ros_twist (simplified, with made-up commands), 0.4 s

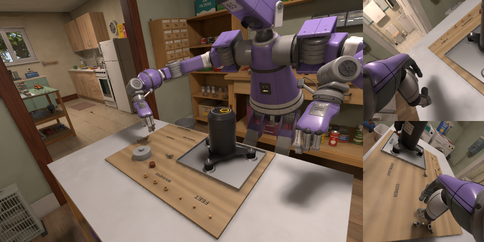R 516 -379 78, 0 0 -100, 39 92 0, 20, tips 16 30 123, 23 65 124, 6 66 124, -10 40 65. L 457 258 131, 0 0 -100, -99 15 0, 18, tips 17 -24 106, 17 -70 107, 6 -44 74, -10 -41 66. Base. Camera 986 324 454, -64 -65 -40, -67 73 -13

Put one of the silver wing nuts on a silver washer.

right_twist: {linear: {x: 0.048, y: -0.075, z: -0.035}, angular: {x: 0.00, y: 0.00, z: 0.19}}
right_gripper: {position: 0.031}
right_thumb: {thumb_x: -0.002, thumb_y: -0.016, thumb_z: 0.004}
right_index: {index_x: 0.002, index_y: 0.010, index_z: 0.002}
right_middle: {middle_x: 0.000, middle_y: 0.008, middle_z: 0.003}
right_ring: {ring_x: 0.000, ring_y: 0.000, ring_z: 0.000}
left_twist: {linear: {x: -0.002, y: 0.003, z: 0.000}, angular: {x: 0.00, y: 0.00, z: 0.00}}
left_gripper: {position: 0.017}
left_thumb: {thumb_x: 0.000, thumb_y: 0.000, thumb_z: 0.000}
left_index: {index_x: 0.000, index_y: 0.000, index_z: 0.000}
left_middle: {middle_x: 0.000, middle_y: 0.000, middle_z: 0.000}
left_ring: {ring_x: 0.000, ring_y: 0.000, ring_z: 0.000}
cmd_vel: {linear: {x: 0.000, y: 0.000}, angular: {z: 0.000}}
